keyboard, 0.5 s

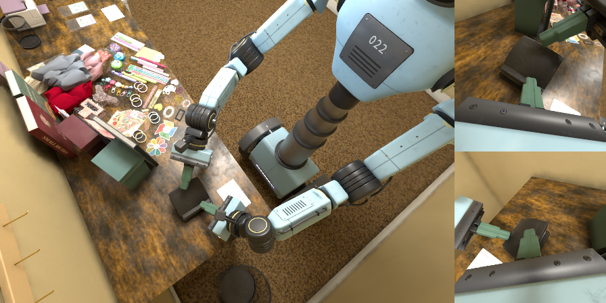R -69 654 175, -21 60 -77, -97 -1 26, 0. L -7 699 120, -69 59 43, 53 0 85, 0. Camera 752, 8 91 40, 100 -9 0

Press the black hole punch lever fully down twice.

R> a2 f31 w3
